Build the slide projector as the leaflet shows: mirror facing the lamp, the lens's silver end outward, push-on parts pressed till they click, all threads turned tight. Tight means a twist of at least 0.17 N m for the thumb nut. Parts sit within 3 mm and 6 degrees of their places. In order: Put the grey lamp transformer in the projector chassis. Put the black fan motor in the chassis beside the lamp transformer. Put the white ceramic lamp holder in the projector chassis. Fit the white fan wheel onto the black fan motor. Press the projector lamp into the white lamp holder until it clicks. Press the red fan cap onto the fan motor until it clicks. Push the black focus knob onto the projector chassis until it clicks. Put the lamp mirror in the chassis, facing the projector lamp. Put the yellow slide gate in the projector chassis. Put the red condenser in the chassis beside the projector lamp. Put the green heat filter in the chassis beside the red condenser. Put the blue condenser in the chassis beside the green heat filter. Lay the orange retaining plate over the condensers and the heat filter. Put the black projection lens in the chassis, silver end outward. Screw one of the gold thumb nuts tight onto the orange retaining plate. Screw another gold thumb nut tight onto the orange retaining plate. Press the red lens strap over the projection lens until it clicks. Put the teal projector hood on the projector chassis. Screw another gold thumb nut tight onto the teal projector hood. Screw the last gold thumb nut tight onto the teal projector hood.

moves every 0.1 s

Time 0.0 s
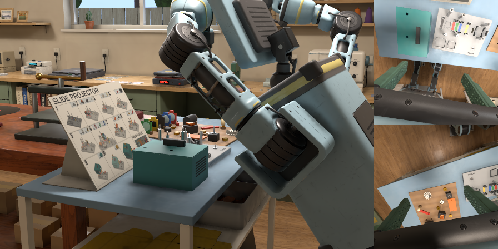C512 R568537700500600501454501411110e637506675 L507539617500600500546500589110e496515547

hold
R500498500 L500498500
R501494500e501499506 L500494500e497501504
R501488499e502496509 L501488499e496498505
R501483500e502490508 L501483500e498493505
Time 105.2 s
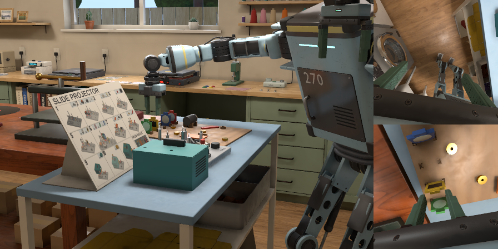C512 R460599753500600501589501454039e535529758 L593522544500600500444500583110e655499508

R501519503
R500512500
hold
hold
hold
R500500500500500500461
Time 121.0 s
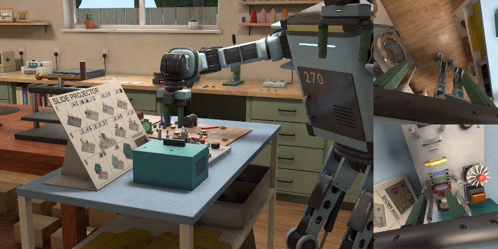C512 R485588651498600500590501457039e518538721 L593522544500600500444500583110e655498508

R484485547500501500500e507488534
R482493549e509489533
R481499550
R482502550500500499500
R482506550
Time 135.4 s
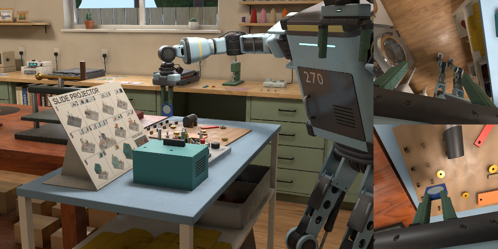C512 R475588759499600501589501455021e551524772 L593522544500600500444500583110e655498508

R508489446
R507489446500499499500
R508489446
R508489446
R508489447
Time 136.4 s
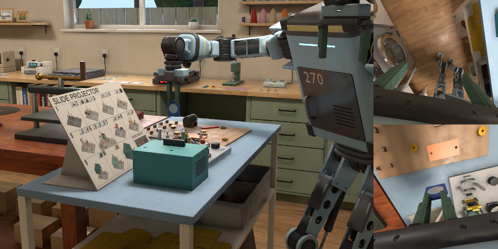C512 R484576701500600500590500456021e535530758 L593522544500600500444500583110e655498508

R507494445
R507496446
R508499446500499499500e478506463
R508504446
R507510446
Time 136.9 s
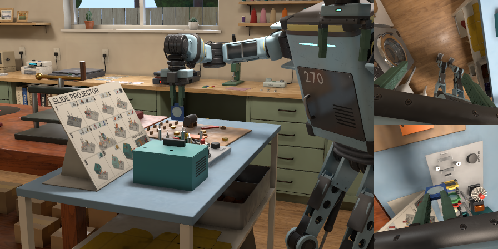C512 R488575671500600500590500457021e523535738 L593522544500600500444500583110e655498508

R507520452
R506528461
R504531474
R502528486
R501519495
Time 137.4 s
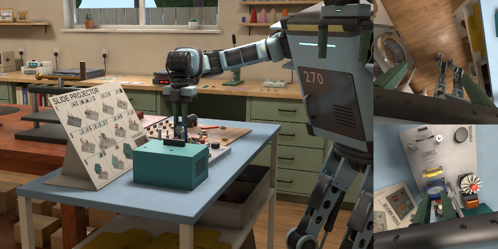C512 R491589653500600500590500457021e520543724 L593522544500600500444500583110e655498508

R500509500
hold
hold
hold
R500504500500500501500
R500508499
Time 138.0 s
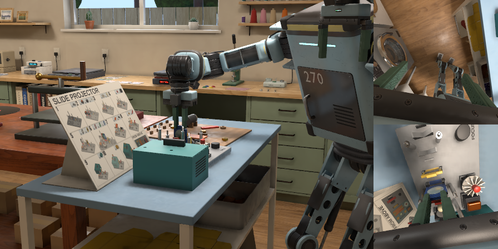C512 R491591653500600500590500457021e520544724 L593522544500600500444500583110e655498508

R500509500501500501500
R500509500
R500511500
R500513500
R500512500
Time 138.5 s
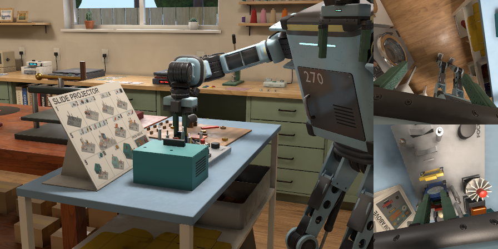C512 R491597653499600501590501457021e521546724 L593522544500600500444500583110e655498508

R500510500
hold
hold
R500501500500500500525
hold
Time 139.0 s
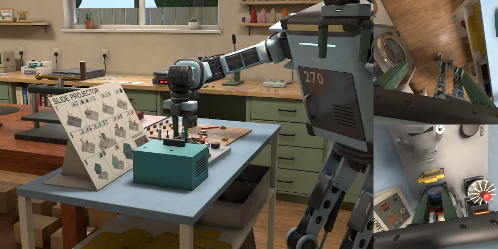C512 R491600653499600501590501457031e521547724 L593522544500600500444500583110e655498508

hold
hold
R500498500
R501490501500499500500e498493503
R501482504500497500500e497489506
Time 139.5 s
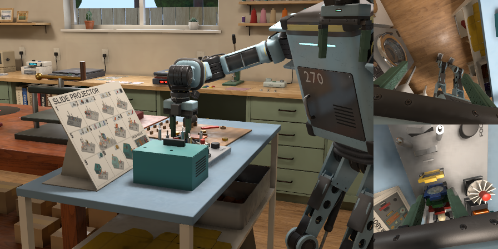C512 R491598653499600501590501457046e521546724 L593522544500600500444500583110e655498508

R502480511500493500500
R505483518500488500500
R506488523500484500500
R506492526500481500500
R506495527500481500500
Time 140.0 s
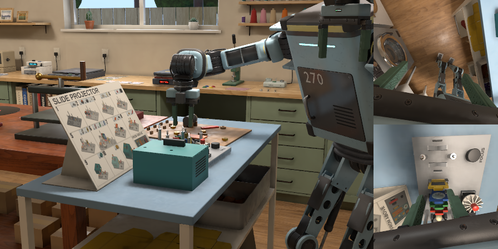C512 R493591661498600500597502476046e523541734 L593522544500600500444500583110e655499508

R507497526500481499500
R507500526500481499500
R507501527500481500500
R507501527500482500500
R507501526500482500500
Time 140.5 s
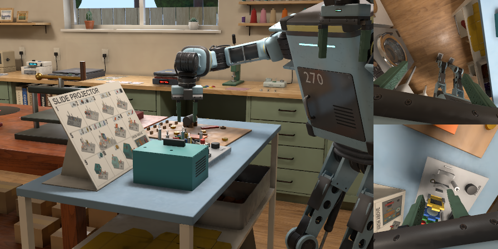C512 R497590677499600500599501515046e529538748 L593522544500600500444500583110e655499508

R507502526500481500500
R506502526500481500500
R506502527500481499500
R507503527500481499500
R507504526500482500500
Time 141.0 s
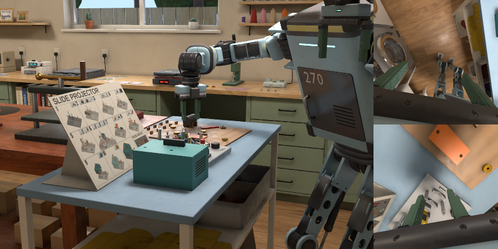C512 R500591692499600500588501548046e538533759 L593522544500600500444500583110e655499508

R506505526500482500500
R506506526500481500500
R506508526500481500500
R507510527500481500500
R507512527500481500500
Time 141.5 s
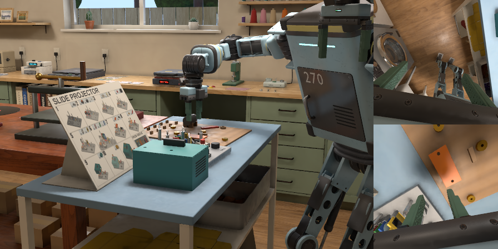C512 R503595706499600500566501575046e547528769 L593522544500600500444500583110e655499508

R507518525500482500500
R506522522500484500500
R504523516500489500500
R502521509500494500500
R500513503
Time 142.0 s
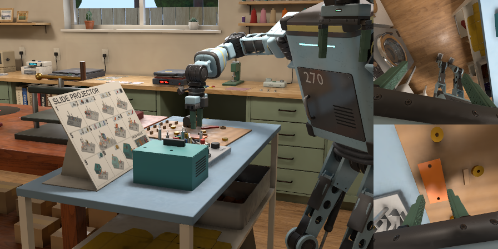C512 R506606716500600500546500589046e552525773 L593522544500600500444500583110e655499508

R500505500
hold
hold
R500499500500500500521
hold
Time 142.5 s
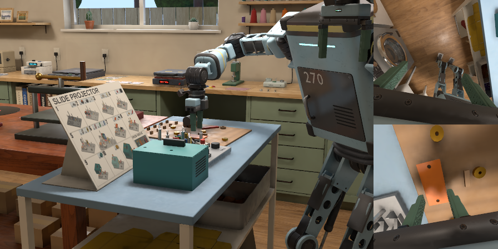C512 R506607716500600500545501589053e552526772 L593522544500600500444500583110e655499508

hold
hold
R499502500
R494509502501501500500
R490517504
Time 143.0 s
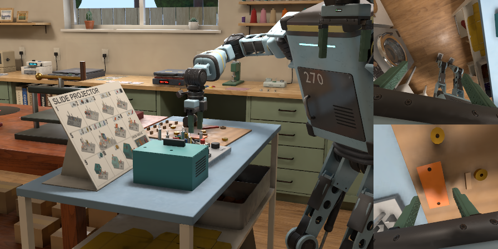C512 R504609716500600500546500589067e551527772 L594522544500600500444500583110e655498508

R492520503501500500500
R497519502
R500512500
hold
R500500500
hold
R500500500500500500460
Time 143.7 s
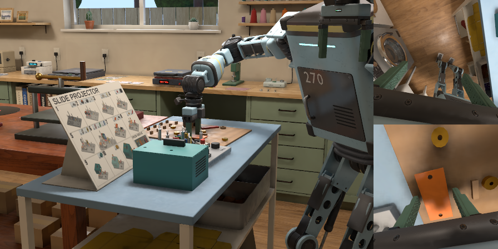C512 R503616717500600501546499589067e549530770 L593522544500600500444500583110e655498508

R500500500500500500460
R500500500500500500460
R500500500500500500460
R500498500500500500490
R500491500500500500490
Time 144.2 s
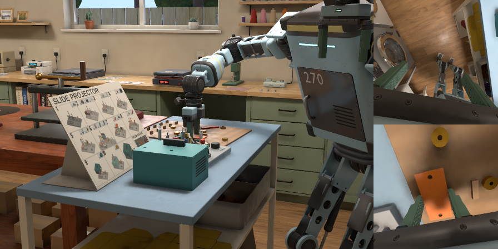C512 R503616717500600501546499589049e549530770 L593522544500600500444500583110e655499508

R499481499500500500490
R498470493
R497462485
R495462474
R492467464500499499500e480505485
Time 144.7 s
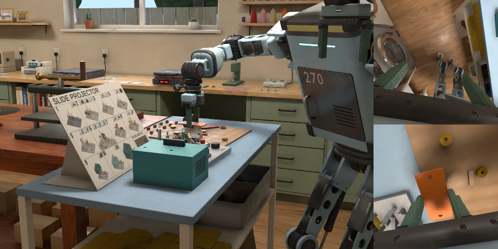C512 R502600711499600501546499589049e548528770 L594522544500600500444500583110e655498508

R490474457
R489480453500499500500
R490488450
R489490449
R489493449
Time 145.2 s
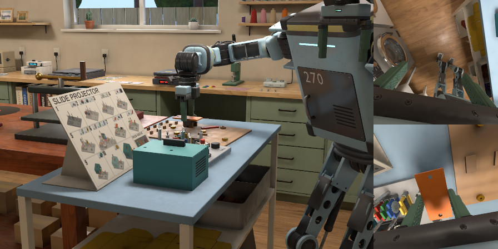C512 R497590686500600501545499589049e533535753 L593522544500600500444500583110e655498508

R489495449499499501500
R489495449
R489496450
R490499452500499500500
R491503457e486502460
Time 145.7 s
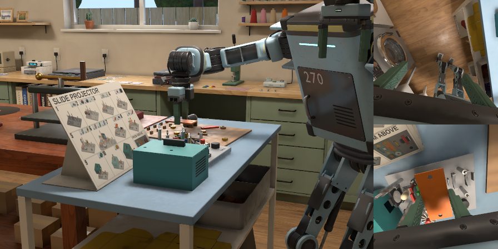C512 R491588659500600500544500590049e521540729 L593522544500600500444500583110e655498508

R493508469
R496511482
R499509492
hold
hold
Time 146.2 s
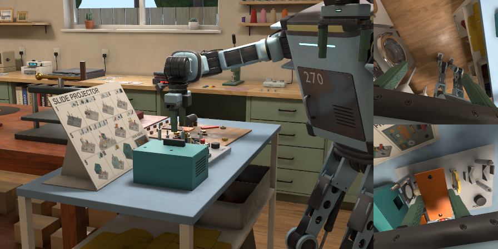C512 R489592649500600500543500590049e518542720 L593522544500600500444500583110e655498508

hold
R500503501
R499508501
R499510501
R500510500
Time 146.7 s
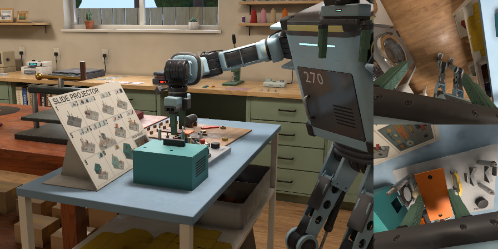C512 R489595649500600500543500590049e519543720 L593522544500600500444500583110e655498508

R500510499
R500509499
R500505500
R500502501500500501500
hold
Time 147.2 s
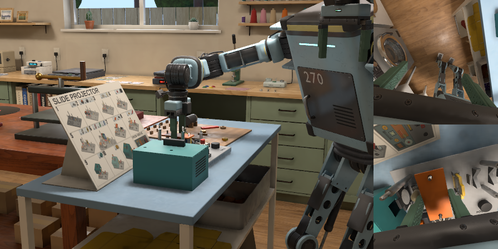C512 R489598649499600500543500590049e519544720 L593522544500600500444500583110e655498508

R501500500500500500500
hold
hold
R500500500500500500510
hold
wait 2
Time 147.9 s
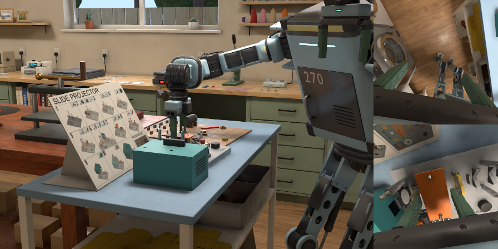C512 R489598649499600500543500590059e519544720 L593522544500600500444500583110e655498508

R500496500
R500487500
R500479505500502500500
R501475513500505500500
R501478525500509500500
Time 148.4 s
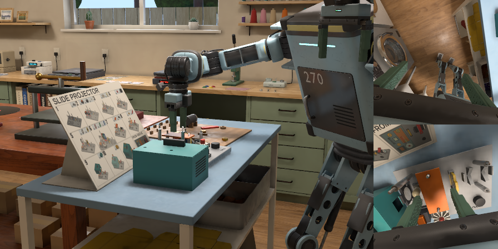C512 R489590652499600500546500589059e519541723 L593522544500600500444500583110e655498508

R502485537500514500500
R503493545500517499500
R504499547500518499500
R504502546500518500500
R503505546500518500500
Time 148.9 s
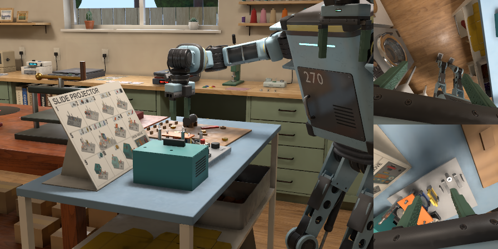C512 R491587674499600500570501571059e526538743 L593522544500600500444500583110e655498508

R503505546500519500500e522489536
R503506547500518499500e523487534
R503506547500518499500
R503506546500518500500
R504505546500518500500
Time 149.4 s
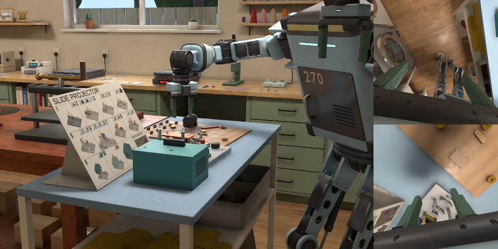C512 R492590699499600500590501543059e539532761 L593522544500600500444500583110e655498508

R504506546500518500500
R503506546500518500500
R503505546500518500500
R503505547500518500500
R503506547500518499500
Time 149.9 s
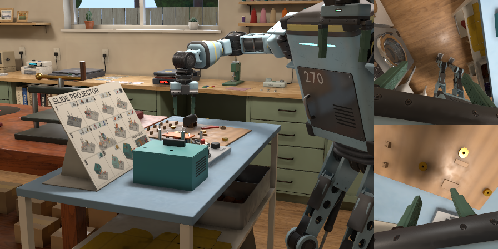C512 R494593724499600500599501511059e552523773 L593522544500600500444500583110e655498508

R503506547500518499500
R503506546500518500500
R503505546501519500500
R503505546501519500500
R503506545500517500500e514493506
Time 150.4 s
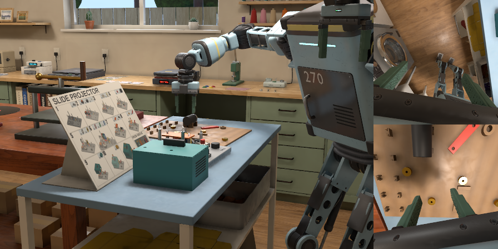C512 R495595747500600500598500480059e562515778 L593522544500600500444500583110e655498508

R503506542500516500500
R502504536500514500500
R502503527500511500500
R501502517500506500500
hold
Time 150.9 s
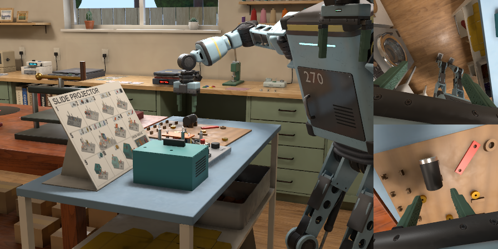C512 R496598767500600500589500455059e566513780 L593522544500600500444500583110e655498508

R500500501500501500500
hold
hold
R503506505501500500500
R505513509
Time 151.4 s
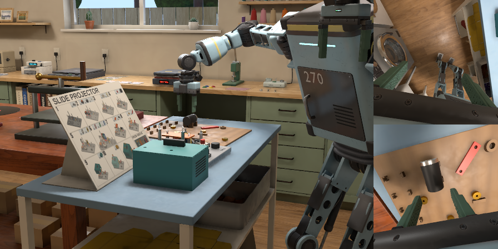C512 R496599768500600500589500454059e566513780 L593522544500600500444500583110e655498508

R505520508501500500500
R502524503
R500523500
R499518500
R500510500
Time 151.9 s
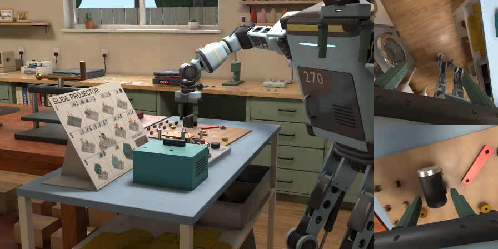C512 R497610770500600501589501455059e563516779 L593522544500600500444500583110e655498508

hold
hold
R500499500500500500460
R500500500500500500460
R500500500500500500460
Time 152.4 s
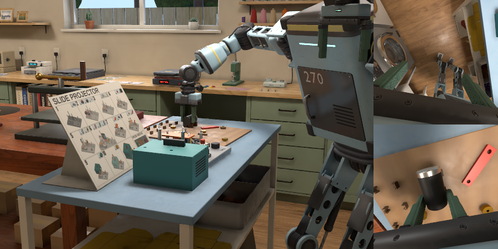C512 R497610770500600501589501454041e563516779 L593522544500600500444500583110e655498508

R500500500500500500460
R500498500500500500490
R500491500500500500490
R500483499500500500490
R500476494
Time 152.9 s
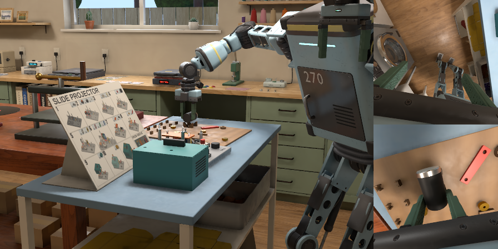C512 R498606769500600501589501454041e564514779 L593522544500600500444500583110e655498508

R500474486
R501477471
R501482457
R501487448
R501490446500499500500
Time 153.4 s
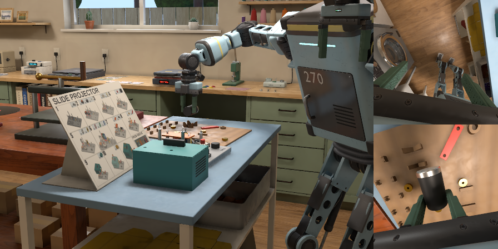C512 R498596749499600501589501455041e565513779 L593522544500600500444500583110e655498508

R501492445
R501493445
R501493445
R501493446499499499500
R501493446
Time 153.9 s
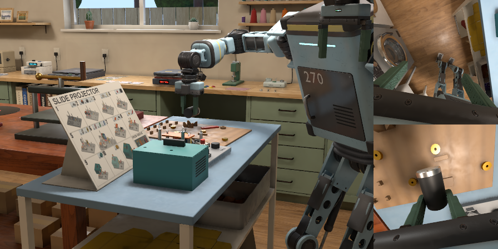C512 R499592723500600501590501455041e554522774 L593522544500600500444500583110e655498508

R501493445
R501493445e469519476
R501493445500499500500e468519472
R501494445e469520468
R501497446e470520465
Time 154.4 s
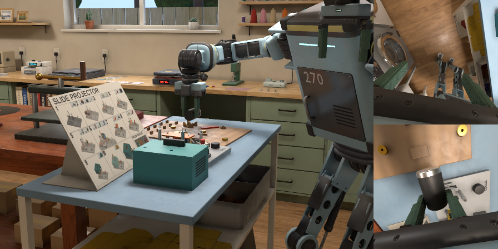C512 R500588690500600500590500456041e538533760 L593522544500600500444500583110e655498508

R501502449e473518463
R501509454e477517465
R500517467
R501527483
R500527494499499500500
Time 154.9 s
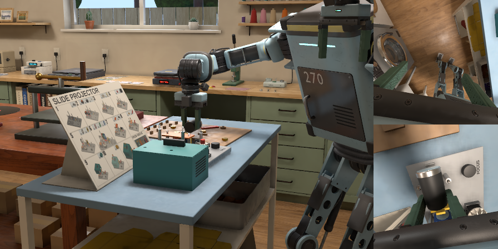C512 R500597673500600500590500456041e528542745 L593522544500600500444500583110e655498508

R500523499
R500513500
R500504500
hold
hold
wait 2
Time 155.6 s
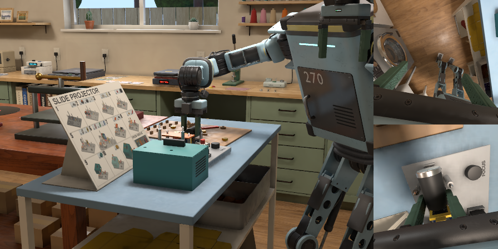C512 R500602672500600499590500457041e529544744 L593522544500600500444500583110e655498508

R500503500500501501500
R500507500
R500508500500500501500
R500507500
R500507500
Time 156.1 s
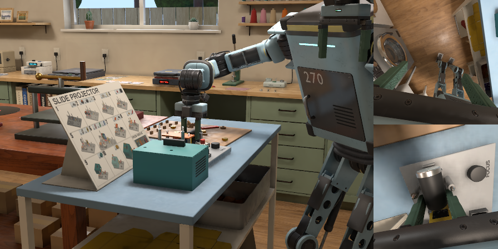C512 R500606673498600499590501457041e530545744 L593522544500600500444500583110e655498508

R500507500
R500504500
hold
hold
R500501500500500500510
R500501500500500500509
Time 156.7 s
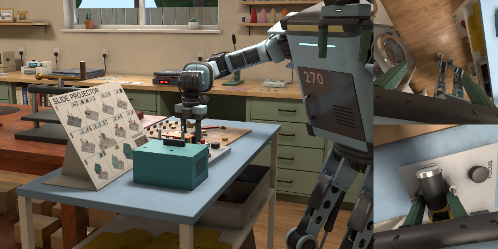C512 R500607673499600500590501457050e530546744 L593522544500600500444500583110e655498508

hold
hold
R500495500
R500487500
R500478500
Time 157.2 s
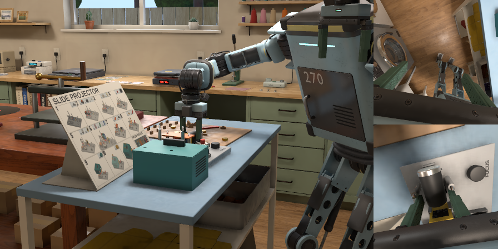C512 R500605672499600500590501457050e529545744 L593522544500600500444500583110e655498508

R500470502
R498469508
R495477518
R492487530
R490497540
